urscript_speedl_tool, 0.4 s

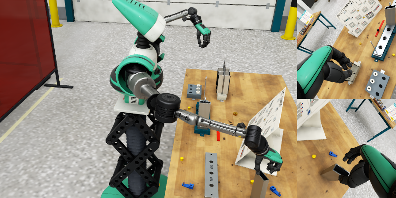R 460 839 932, -2 100 0, 96 2 29, 39, tips 15 20 124, 24 74 126, 6 74 126, -10 40 66, -22 39 59. L 341 655 1885, -1 100 -1, -71 0 70, 4, tips 15 -38 124, 24 -56 125, 6 -57 125, -10 -40 66, -21 -39 60. Base. Camera 1012, 0 49 87, 100 0 0

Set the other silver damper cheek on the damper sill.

speedl(in_tool([-0.007, -0.013, 0.046, -0.05, 0.00, 0.11]), a=5) # right
rq_move(151) # right
set_thumb([0.000, 0.000, 0.000]) # right
set_index([0.000, 0.000, 0.000]) # right
set_middle([0.000, 0.000, 0.000]) # right
set_ring([0.000, 0.000, 0.000]) # right
set_little([0.000, 0.000, 0.000]) # right
speedl(in_tool([0.000, 0.000, 0.000, 0.00, 0.00, 0.00]), a=5) # left
rq_move(245) # left
set_thumb([0.000, 0.000, 0.000]) # left
set_index([0.000, 0.000, 0.000]) # left
set_middle([0.000, 0.000, 0.000]) # left
set_ring([0.000, 0.000, 0.000]) # left
set_little([0.000, 0.000, 0.000]) # left
set_base([0.000, 0.000, 0.000])
